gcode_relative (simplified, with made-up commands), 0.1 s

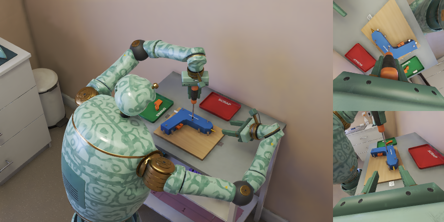R 568 -163 119, -25 88 -41, 96 27 -1, 56. L 521 17 203, 0 0 -100, -81 59 0, 29. Base. Camera -445 -1040 1514, 43 56 -70, 79 -61 0

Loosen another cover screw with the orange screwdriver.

T2 G91 G1 X-0.4 Y-0.4 Z0.4 A0.1 B0.0 C-12.4 S0.0
